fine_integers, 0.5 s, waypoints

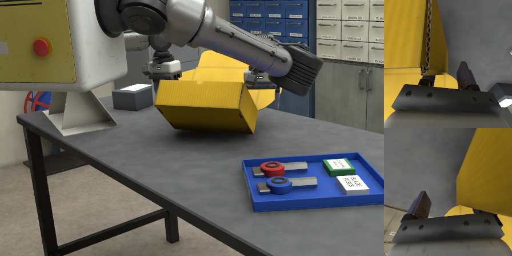R 544 -332 106, -1 2 -100, -17 98 2, 82. L 541 -28 134, -1 -3 -100, 28 96 -3, 44. Base. Camera -908 -695 484, 89 36 -28, 36 -93 -7
54357,-33172,10596,2746,-31257,-285,8207,54074,-2850,13368,-4459,-31065,422,4392,0,0,0

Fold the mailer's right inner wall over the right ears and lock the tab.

57586,-34612,9596,3116,-31253,-232,8028,57591,-3644,11868,-4226,-31172,428,4224,-1,-4,-1
